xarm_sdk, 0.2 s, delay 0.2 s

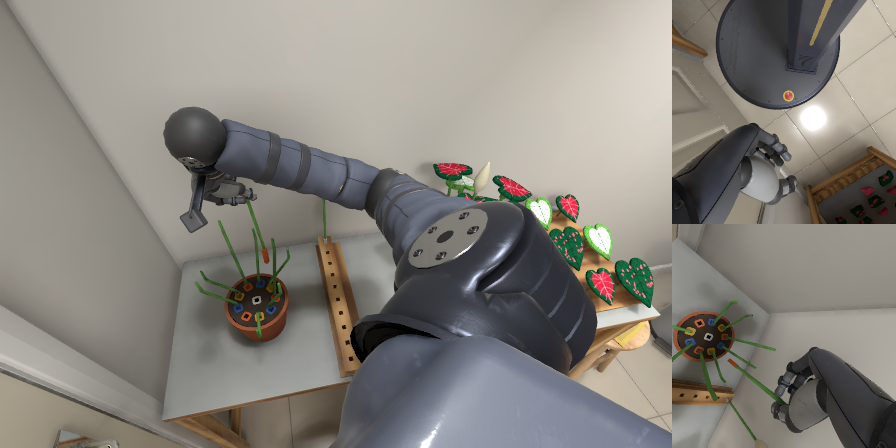R 494 -334 1203, -14 -61 -78, 88 29 -39, 0, tips 13 26 124, 21 43 117, 5 35 97, -9 33 67, -20 34 63. L -95 309 594, -61 52 -59, -40 44 80, 21, tips 15 -29 124, 21 -64 125, 4 -65 125, -12 -65 122, -28 -67 109. Base. Head -56 49. Camera 94 -64 1636, 37 -55 -75, -83 -56 0
right.set_servo_cartesian([493.9, -333.9, 1203.5, -153.6, 29.7, 122.3])
right.set_gripper_position(0)
right.move_thumb(13.5, 26.0, 123.7)
right.move_index(20.7, 43.3, 117.1)
right.move_middle(5.3, 35.1, 96.5)
right.move_ring(-9.1, 32.9, 66.9)
right.move_little(-19.6, 33.8, 62.7)
left.set_servo_cartesian([-95.4, 309.1, 593.7, 126.5, -3.5, -133.1])
left.set_gripper_position(184)
left.move_thumb(14.9, -28.6, 124.4)
left.move_index(20.9, -64.4, 125.4)
left.move_middle(4.1, -64.5, 125.0)
left.move_ring(-12.4, -65.1, 121.7)
left.move_little(-27.7, -67.3, 109.3)
base.move(0.0, 0.0, 0.0)
head.move(-56.0, 48.6)

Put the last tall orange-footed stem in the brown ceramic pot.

right.set_servo_cartesian([483.7, -258.5, 1220.3, -154.8, 29.0, 106.7])
right.move_thumb(13.8, 32.7, 121.8)
right.move_index(21.2, 41.6, 116.6)
right.move_middle(5.3, 34.2, 96.0)
right.move_ring(-9.7, 32.6, 67.0)
right.move_little(-18.6, 34.0, 62.7)
left.set_servo_cartesian([-95.9, 308.3, 593.8, 126.5, -3.5, -133.0])
left.set_gripper_position(185)
left.move_thumb(14.8, -28.7, 124.9)
left.move_index(20.9, -64.5, 125.4)
left.move_middle(4.1, -64.8, 125.7)
left.move_little(-27.6, -67.4, 109.2)
